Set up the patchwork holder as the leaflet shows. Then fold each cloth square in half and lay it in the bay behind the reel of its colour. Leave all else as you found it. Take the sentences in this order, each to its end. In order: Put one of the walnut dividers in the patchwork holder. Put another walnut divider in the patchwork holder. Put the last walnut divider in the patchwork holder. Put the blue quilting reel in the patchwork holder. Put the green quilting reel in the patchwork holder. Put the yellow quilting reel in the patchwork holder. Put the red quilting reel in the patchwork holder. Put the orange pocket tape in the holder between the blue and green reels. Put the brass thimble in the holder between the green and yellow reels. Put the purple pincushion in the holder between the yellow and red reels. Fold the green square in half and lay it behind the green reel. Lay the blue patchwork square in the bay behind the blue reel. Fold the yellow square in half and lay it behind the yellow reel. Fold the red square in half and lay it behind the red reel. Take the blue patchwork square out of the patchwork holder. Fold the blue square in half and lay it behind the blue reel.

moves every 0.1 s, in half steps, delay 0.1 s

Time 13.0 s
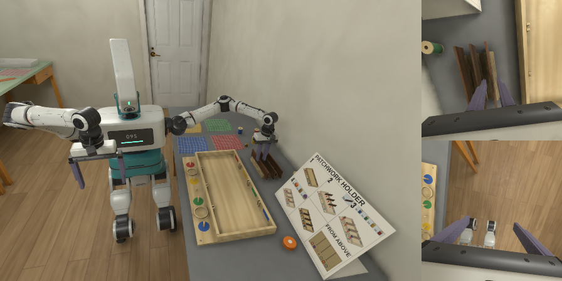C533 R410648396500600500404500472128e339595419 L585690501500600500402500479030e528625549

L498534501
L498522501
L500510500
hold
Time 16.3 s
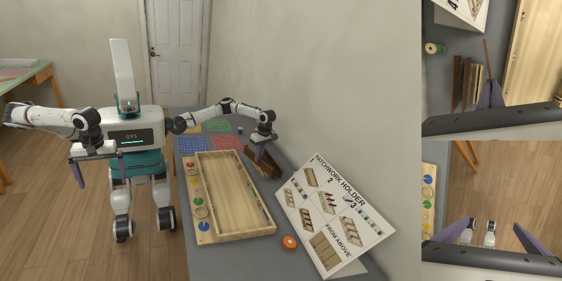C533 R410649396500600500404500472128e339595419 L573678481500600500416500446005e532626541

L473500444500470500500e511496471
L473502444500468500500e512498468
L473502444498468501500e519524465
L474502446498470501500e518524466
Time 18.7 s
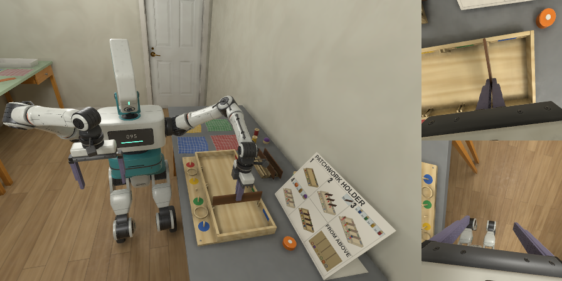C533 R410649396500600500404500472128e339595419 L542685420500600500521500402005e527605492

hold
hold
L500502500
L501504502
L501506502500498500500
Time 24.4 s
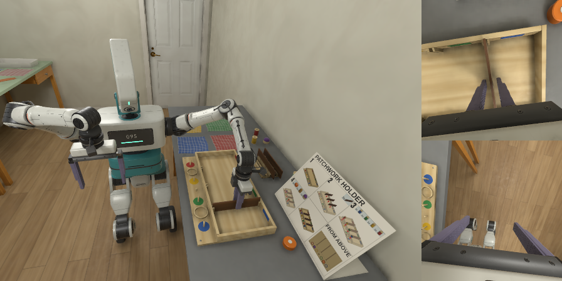C533 R410648396500600500404500472128e339595419 L543696421500600500522500402030e529608492

L501458502
L502444505500504500500
L507442510500506500500
L513458525500514500500
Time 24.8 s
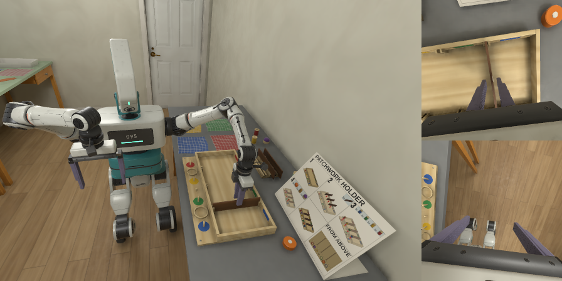C533 R410648396500600500404500472128e339595419 L543686421500600500520500402030e528605495

L522478540500522500500
L530492552500528500500
L532498556502530499500
L530500557502530499500
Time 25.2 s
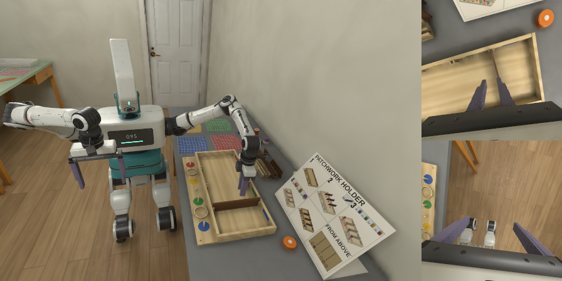C533 R410648396500600500404500472128e339595419 L548682429500600499506499400030e530607502

L530500557502530499500
L532500556502530499500
L532500556500530500500
L532498556500530500500
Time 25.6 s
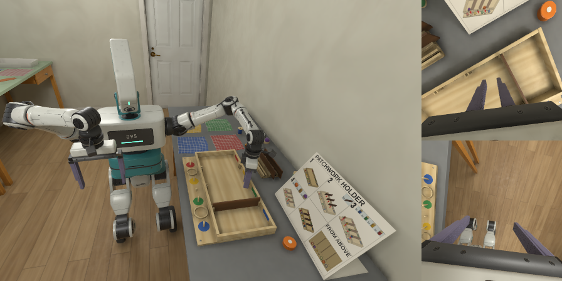C533 R410648396500600500404500472128e339595419 L555682441500600500482500402030e534613514

L532498558502530499500
L532500556502530499500
L532500556503530501500e505536535
L531498559503530501500e500530535
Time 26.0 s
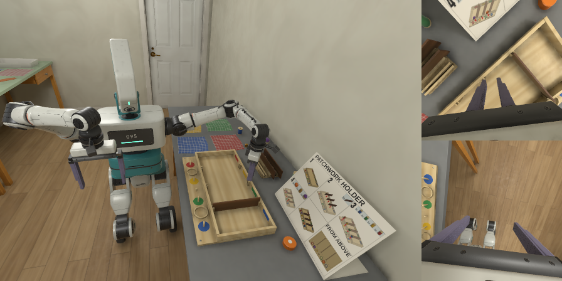C533 R410648396500600500404500472128e339595419 L563681455500600499457499410030e537624526

L530498557502530499500e496520535
L530500557502530499500e493510534
L532498558502528499500e489498534
L532498558502528499500
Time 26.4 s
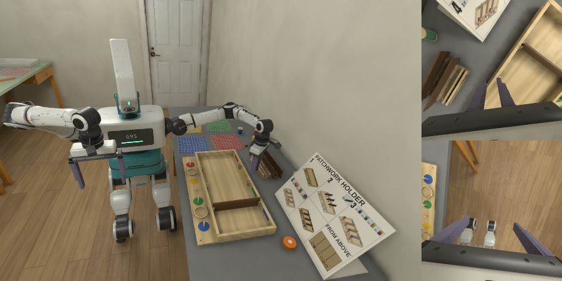C533 R410648396500600500404500472128e339595419 L569681466499600500440499420030e536627532

L532500556502530499500
L535502554502530499500
L538502555500530500500
L541502556500530500500
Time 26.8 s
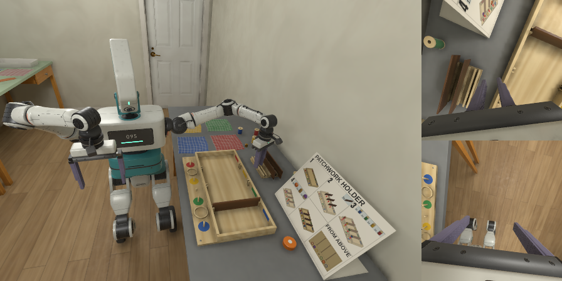C533 R410649396500600500404500472128e339595419 L577681480500600500422500438030e533625540

L540502555502530499500
L540502555501532497500
L542502554499532498500
L542504554500530500500
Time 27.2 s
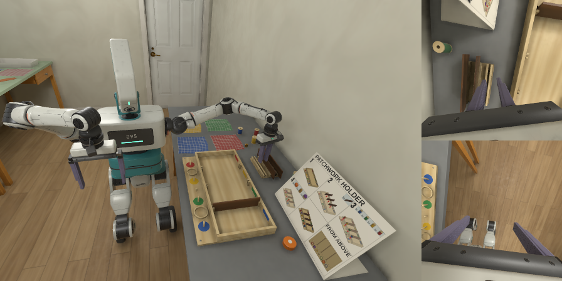C533 R410649396500600500404500472128e339595419 L586682492500600500409500458030e531624542

L538508551502528499500
L532514543502524499500
L523518531502518499500
L512524517
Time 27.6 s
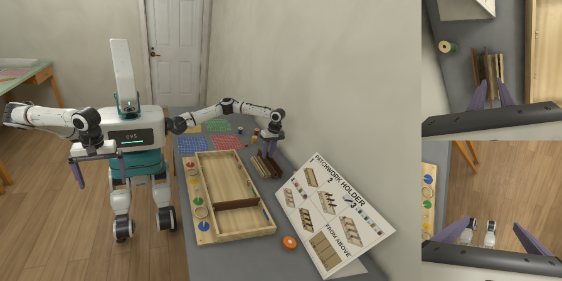C533 R410648396500600500404500472128e339595419 L594684502499600500403499476030e532626542

L504526505
L500518500
L500506500500500500500
hold
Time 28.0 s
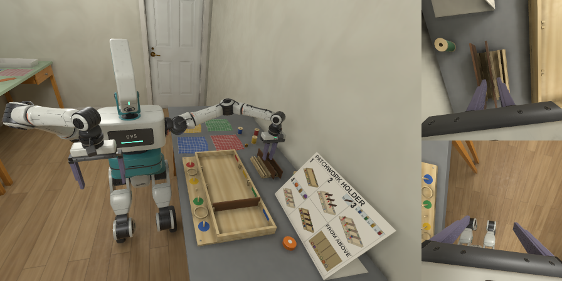C533 R410649396500600500404500472128e339595419 L595688503500600501402500478030e532627543

hold
L500506500
L500512500
L499518498
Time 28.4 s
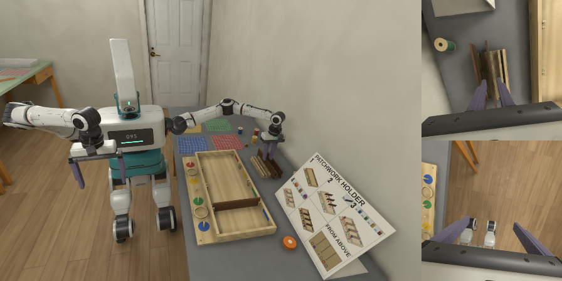C533 R410649396500600500404500472128e339595419 L595689503500600500402500478030e532627543

L497522499
L497524499
L500524500
L500518500
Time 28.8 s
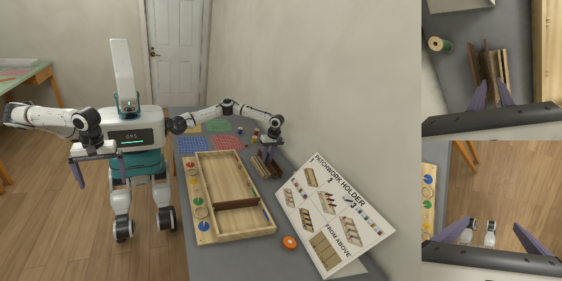C533 R410648396500600500404500472128e339595419 L595693503500600500402500478030e532627543

L500512500
hold
hold
hold
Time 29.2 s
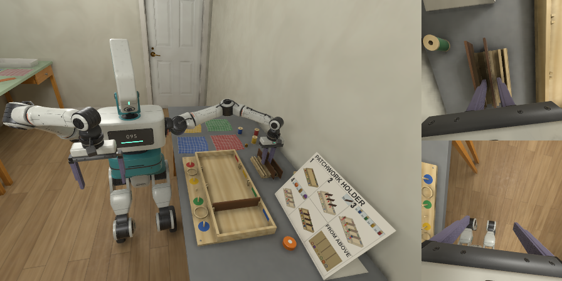C533 R410649396500600500404500472128e339595419 L595696503500600500402500478030e532628543

L500500500500500500470
hold
hold
hold
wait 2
